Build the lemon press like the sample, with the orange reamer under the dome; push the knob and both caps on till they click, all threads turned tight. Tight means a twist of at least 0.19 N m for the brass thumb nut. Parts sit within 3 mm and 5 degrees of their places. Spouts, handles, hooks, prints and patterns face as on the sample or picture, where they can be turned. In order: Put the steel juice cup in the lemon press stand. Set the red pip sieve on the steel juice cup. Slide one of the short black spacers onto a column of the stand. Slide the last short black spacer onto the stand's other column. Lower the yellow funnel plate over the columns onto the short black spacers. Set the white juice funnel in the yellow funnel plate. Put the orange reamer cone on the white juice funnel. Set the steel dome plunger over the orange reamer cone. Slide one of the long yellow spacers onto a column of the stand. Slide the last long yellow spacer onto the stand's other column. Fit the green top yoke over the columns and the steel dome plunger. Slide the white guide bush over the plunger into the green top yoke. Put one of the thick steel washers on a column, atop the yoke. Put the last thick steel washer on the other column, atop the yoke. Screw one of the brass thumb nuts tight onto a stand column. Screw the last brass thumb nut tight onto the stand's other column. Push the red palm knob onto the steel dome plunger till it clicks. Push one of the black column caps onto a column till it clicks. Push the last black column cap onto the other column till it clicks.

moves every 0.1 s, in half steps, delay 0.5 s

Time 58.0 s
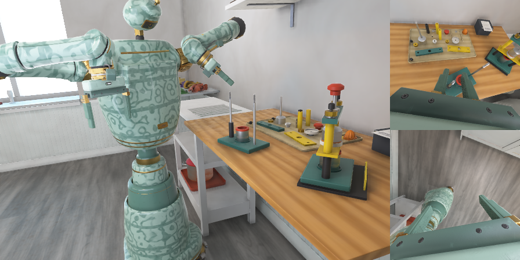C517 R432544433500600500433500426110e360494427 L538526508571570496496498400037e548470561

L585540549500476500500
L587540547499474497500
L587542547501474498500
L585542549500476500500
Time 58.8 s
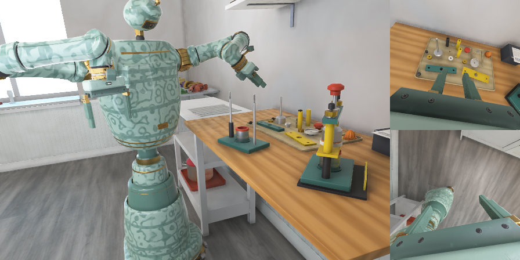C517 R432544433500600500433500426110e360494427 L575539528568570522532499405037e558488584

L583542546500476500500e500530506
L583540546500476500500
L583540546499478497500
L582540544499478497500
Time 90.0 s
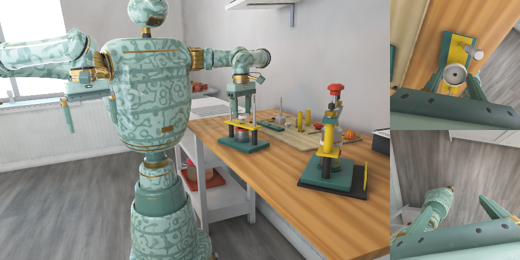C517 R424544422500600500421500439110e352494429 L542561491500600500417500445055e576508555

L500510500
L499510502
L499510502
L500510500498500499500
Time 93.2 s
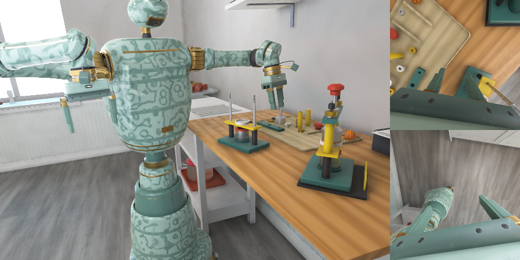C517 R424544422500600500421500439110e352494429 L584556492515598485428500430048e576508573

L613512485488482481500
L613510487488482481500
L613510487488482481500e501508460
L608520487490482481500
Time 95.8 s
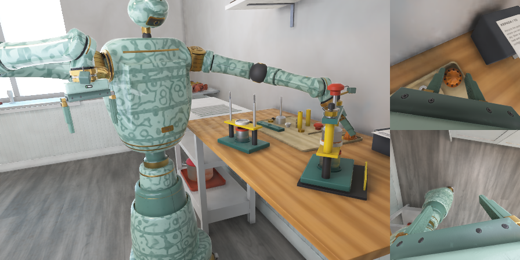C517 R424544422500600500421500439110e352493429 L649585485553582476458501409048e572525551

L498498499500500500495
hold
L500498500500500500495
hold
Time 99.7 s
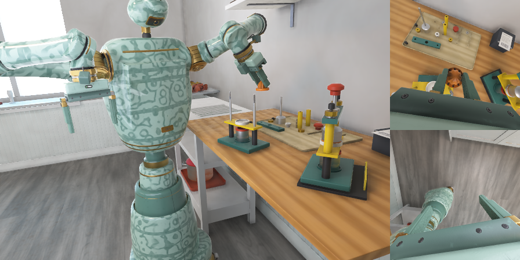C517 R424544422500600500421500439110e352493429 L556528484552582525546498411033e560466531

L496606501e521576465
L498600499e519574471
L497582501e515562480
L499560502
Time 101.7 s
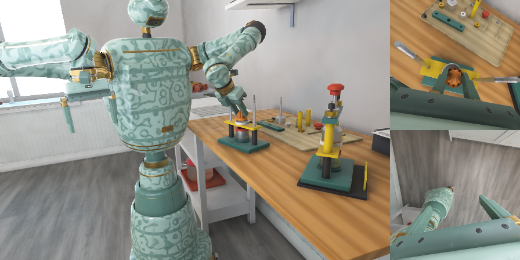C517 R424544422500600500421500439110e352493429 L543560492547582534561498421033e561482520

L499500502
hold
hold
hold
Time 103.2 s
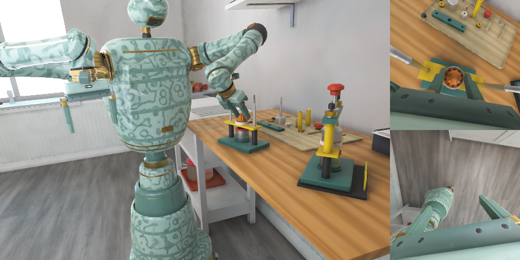C517 R424544422500600500421500439110e352493429 L544560493547582534561498421044e562482521

L604494543502510501500e539536601
L604500541501510498500e531546593
L604502541501508498500e523548591
L603506540501508498500e515546584
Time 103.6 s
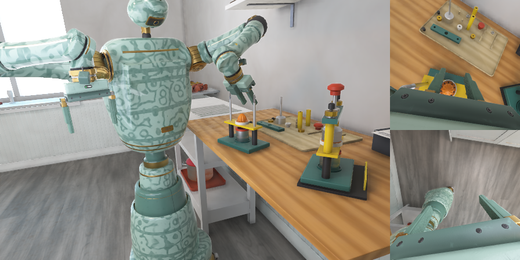C517 R424544422500600500421500439110e352493429 L556548499547582533560498420044e567475537

L597514538501510498500
L581522530501508498500
L547530518
L519530507
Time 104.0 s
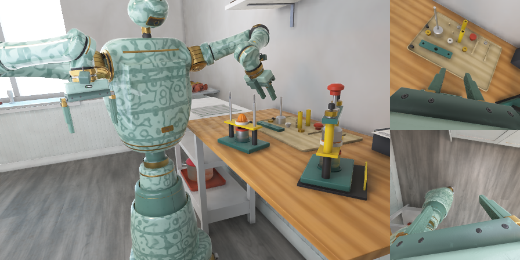C517 R424544422500600500421500439110e351493429 L578547508548582530554499416044e574484558

hold
L500504500500502500500
L500500500
hold
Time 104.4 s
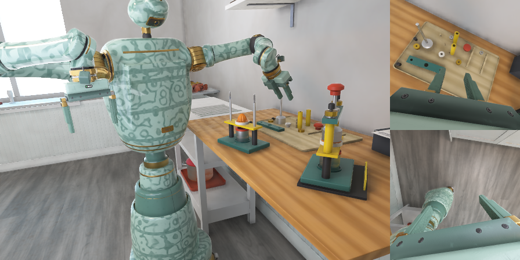C517 R424544422500600500421500439110e352493429 L595552515550582528550499414044e575493570

B498499503
B492493515
B483485532
B476479546
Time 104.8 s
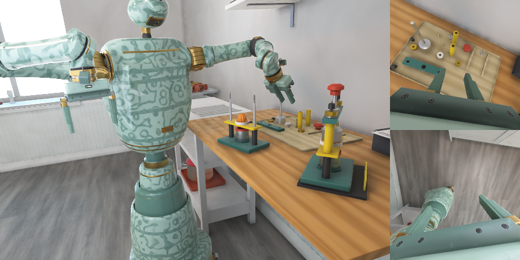C517 R424544422500600500421500439110e352493429 L595554515550582528549499413044e576494570

B474478549
B478481543
B486488528
L503502497500500500500
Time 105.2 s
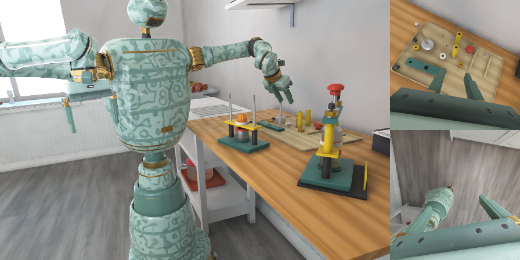C517 R425544422500600500424500436110e352493426 L593555523549582531553500416044e569494577

hold
hold
L499500502
hold
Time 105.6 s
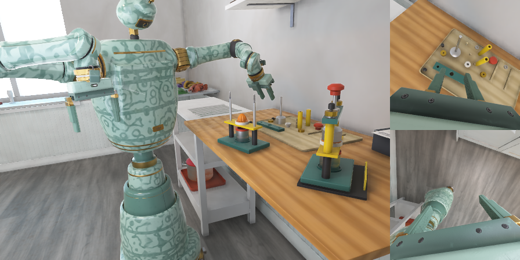C517 R426544423500600500432500427110e355493419 L580554544545582536563499423044e552494595

hold
hold
L515496512500502500495
L534492525
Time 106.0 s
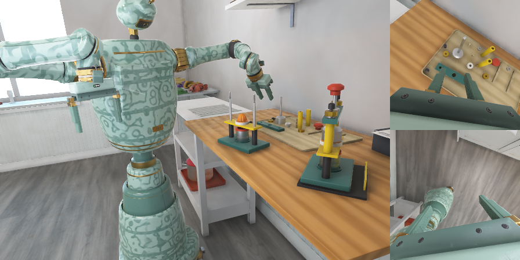C517 R427544423500600500432500427110e355493418 L580554544545582536563499423044e552494595

L553490536500504500495
L567488545500506500500
L570486548500506500495
L565486544500506500500
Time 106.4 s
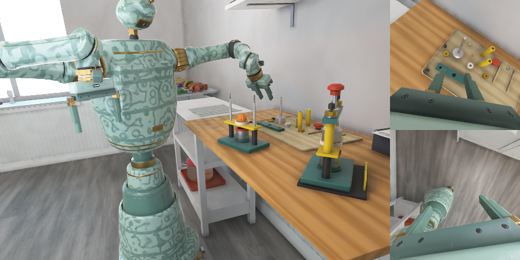C517 R427544423500600500432500427110e355493418 L582554545545582536563499422041e551494596

L551488535501506498495
L536492525
L521494514
L510496508
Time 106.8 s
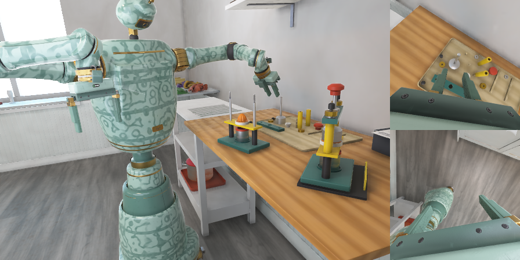C517 R427544423500600500432500427110e355493418 L595552554546582535560500420031e549497603

L505498504
hold
L500500500500502500500
hold
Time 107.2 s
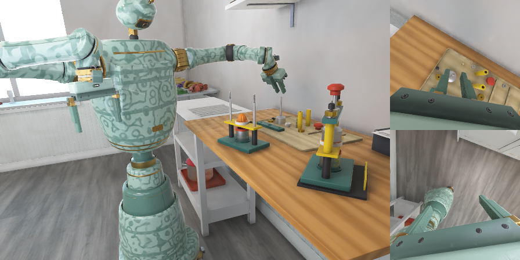C517 R427544423500600500432500427110e355493418 L603550559547581534558500419026e548498607

hold
L497524501
L497550501
L497564501
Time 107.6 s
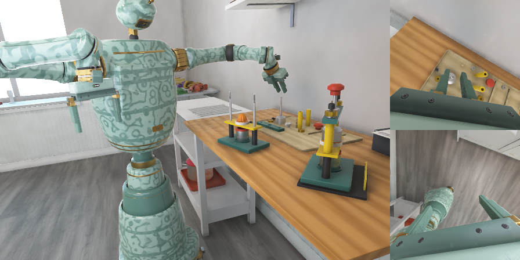C517 R427544423500600500432500427110e355493418 L604550560547581533558500418026e548498607

L499564502
L500556500
L498544499
L498526499
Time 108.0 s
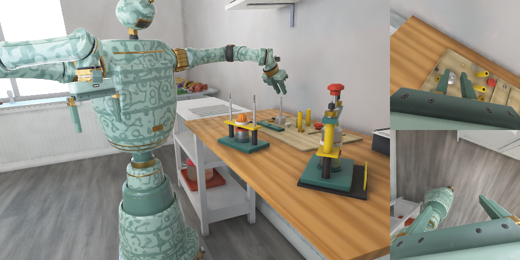C517 R427544423500600500432500427110e355493418 L604555560548581533558500418026e548500607

hold
hold
L499498502500500500474
hold
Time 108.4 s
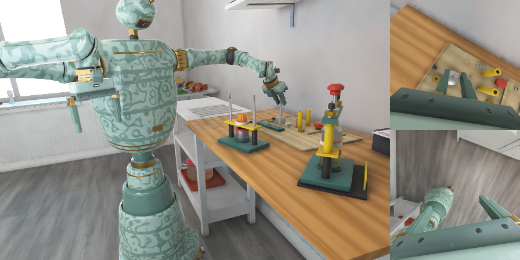C517 R427544423500600500432500427110e355493418 L604567560548581533558500418026e548503605

hold
hold
hold
hold
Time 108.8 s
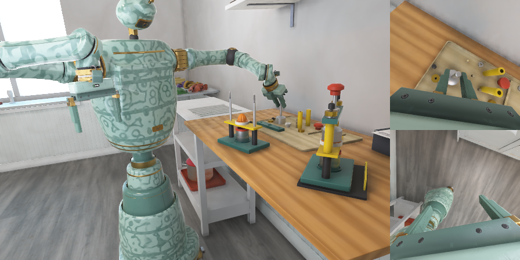C517 R427544423500600500432500427110e355493418 L604568560548581533558500418022e549504605

L499476497e499486502
L493454491498502499500
L470448466498508499500
L447452439500514500500
L435456424501518498500
L434460422500520500500
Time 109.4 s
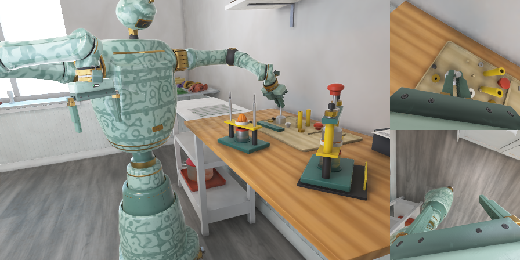C517 R427544423500600500432500427110e355494418 L604567560547581533557500418009e549503605

L434464422500520500500
L434464422500520500500
L432462421500520500500e513466445
L432462421500520500500
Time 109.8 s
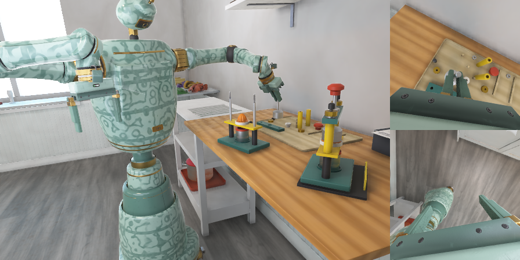C517 R427544423500600500432500427110e355493418 L594557549551581528550499413009e549499603

L432462423500520500500
L432462423500520500500
L434462422500520500500
L434462422500520500500
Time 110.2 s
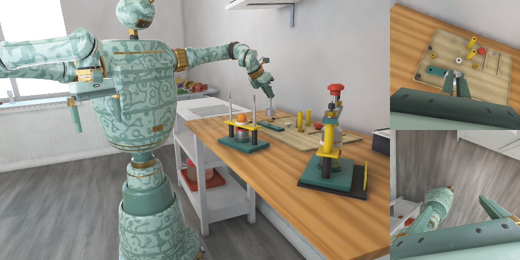C517 R427544423500600500432500427110e355494418 L580549532554582520537499407009e552494593

L433462424500520500500
L432464423500520500500
L433464424498518499500
L433464424498520499500
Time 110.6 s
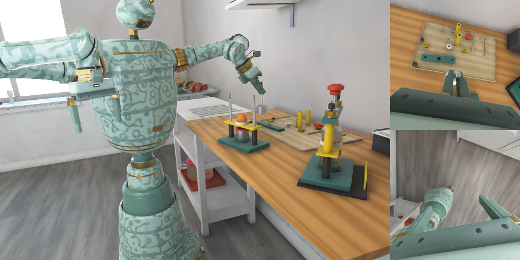C517 R427544423500600500432500427110e355494418 L566542515557582512522499403009e553486578

L433464424498520499500
L436472429500518500500
L451494447500514500500
L470512466498510499500
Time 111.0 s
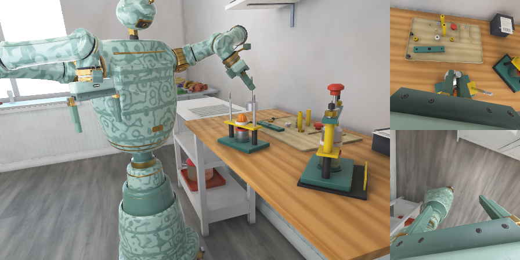C517 R427544423500600500432500427110e355494418 L552534499558581504508499400009e550478561

L488518485
L497512497
L499506502
hold
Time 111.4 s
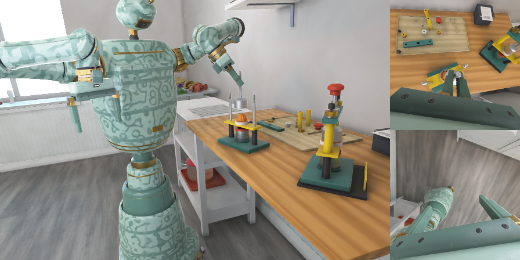C517 R427544423500600500432500427110e355494418 L539529484558581497496499400009e544473547

hold
hold
hold
L512498521
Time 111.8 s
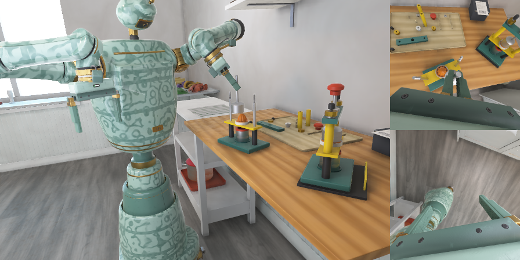C517 R427544423500600500432500427110e355494418 L537532482558581495493498400009e544475545

L523502542e523514544
L527506550
L525510545
L514516526
L504524508
L498528499
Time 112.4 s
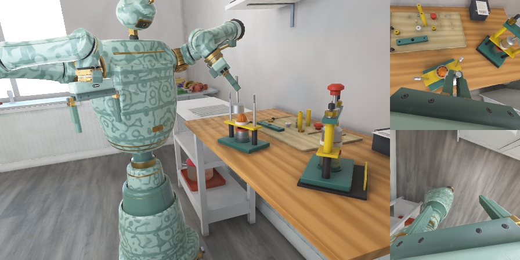C517 R427544423500600500432500427110e355494418 L539533484558581495493498400009e546477549

L498526499
L497524501
L497522501
L499512502
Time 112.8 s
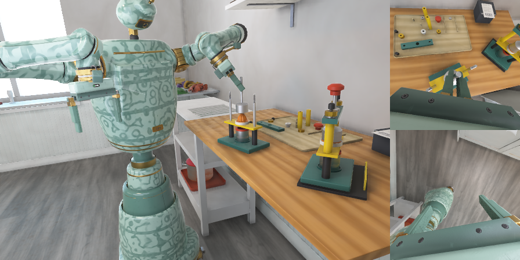C517 R427544423500600500432500427110e355494418 L543536492558581495493498400009e549480555

hold
hold
hold
L498498499500500500510
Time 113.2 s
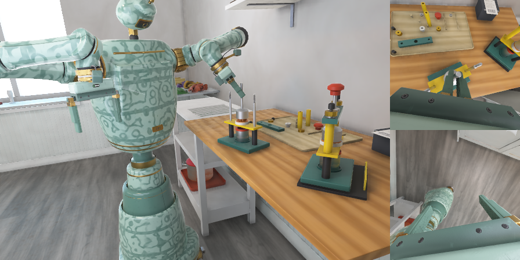C517 R427544423500600500432500427110e355494418 L543542492558581495493498400009e550484554

hold
hold
L499500502
L499486502
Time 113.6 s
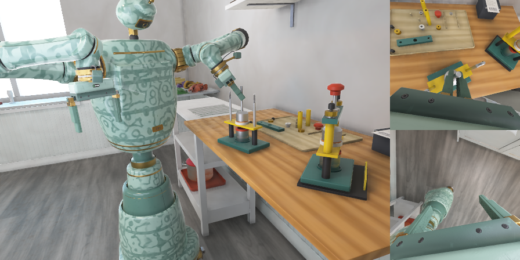C517 R427544423500600500432500427110e355494418 L543543492558581495493498400009e550484554

L499462502
L499434502
L499408502
L513404507
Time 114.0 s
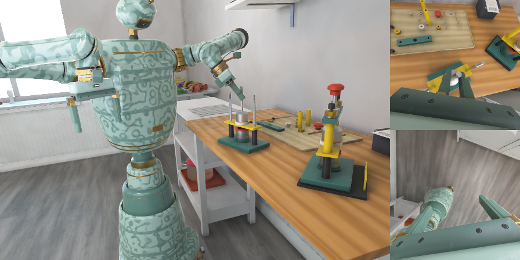C517 R427544423500600500432500427110e355494418 L543543492558581495493498400019e550484554

L536418519
L560456534501500498518
L578500544
L587534547501498496500e529566563
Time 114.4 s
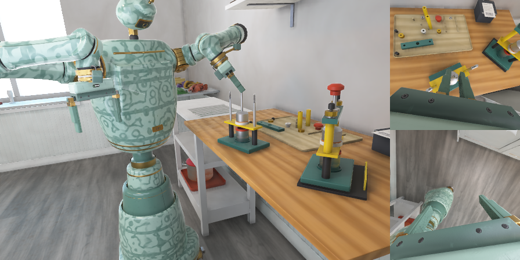C517 R427544423500600500432500427110e355494418 L543530492558581495493498400019e548476556

L589548548e526574566
L587550547
L585548547499500496500
L585550547
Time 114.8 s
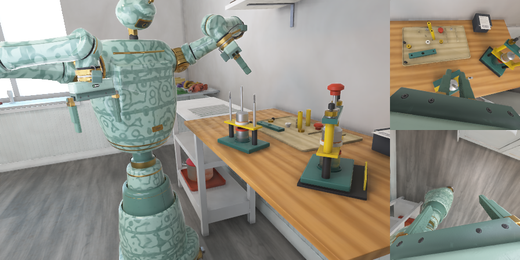C517 R427544423500600500432500427110e355494418 L555520498558581495493499400037e550475568

L585550547499500496500
L585550547
L585548547499498496500
L585548547
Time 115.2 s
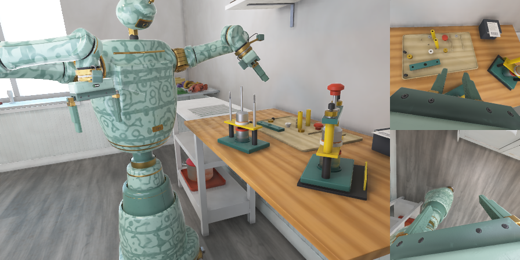C517 R427544423500600500432500427110e355494418 L574531508560580496494500400037e554490582

L586548545
L586550545499500496500
L585550547
L584548544e496512511
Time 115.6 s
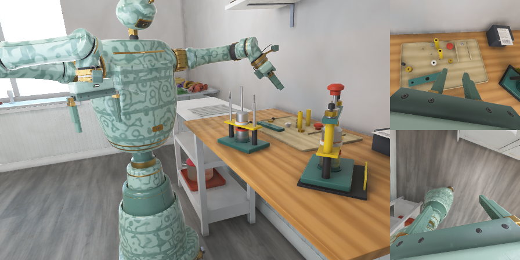C517 R427544423500600500432500427110e355494418 L592542519562579497495500400037e553499592

L584546544499500497500e499510502
L575540539499500496500e501512496
L559534531
L540522520499500497500
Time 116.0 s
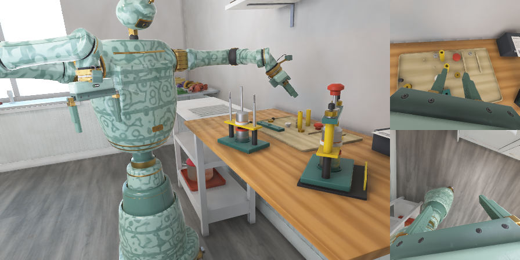C517 R427544423500600500432500427110e355494418 L611553529563578498495501400037e551505598

L520512509
L509504503
hold
hold
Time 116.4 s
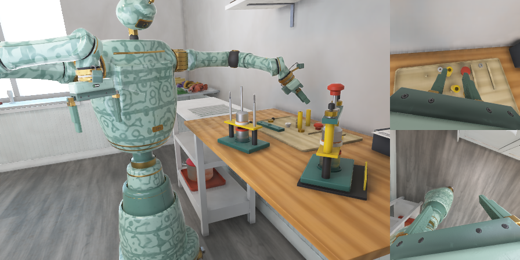C517 R427544423500600500432500427110e355494418 L627562538564577498495502400037e551507598

hold
hold
hold
L500516500
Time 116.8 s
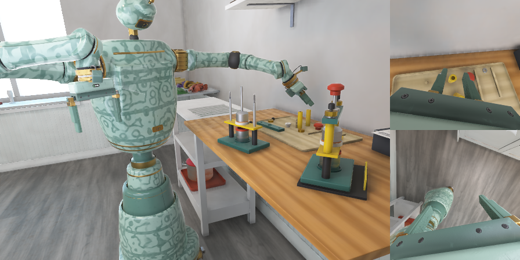C517 R427544423500600500432500427110e355494418 L630563539565576498495501400037e551508597

L500534500
L500546500498500499500
L498546499
L497540501
L499528502
L499514502
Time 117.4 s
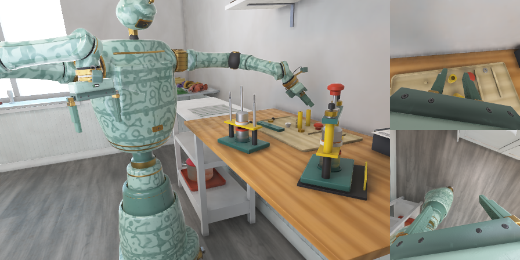C517 R427544423500600500432500427110e355494418 L630567539565576498495501400037e551509596

L498504499
hold
L498498499500500500492
L500498500
